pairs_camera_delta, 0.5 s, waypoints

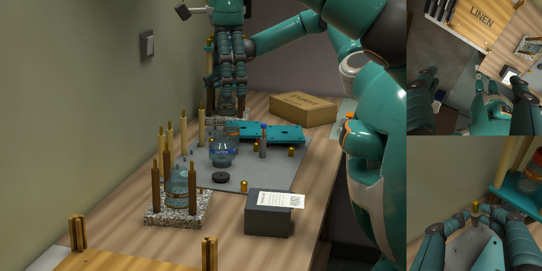R 29 -188 1999, -48 37 80, 79 -21 57, 13, tips 0 -14 145, 12 16 146, -12 16 146. L 37 -95 943, 1 94 34, -16 -34 93, 126, tips 0 75 145, 12 -74 147, -12 -74 147. Base. Camera 703, -1 -94 -34

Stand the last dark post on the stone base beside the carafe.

R: position x=+21 y=-3 z=-145 rotation rx=-0.1 ry=+0.0 rz=-0.1 grip=-13 thumb thumb_x=+0 thumb_y=+19 thumb_z=-9 index index_x=+0 index_y=-15 index_z=-6 middle middle_x=+0 middle_y=-16 middle_z=-6 | L: position x=+0 y=+0 z=+0 | base forward=+0 left=+0 turn_left=+0.0
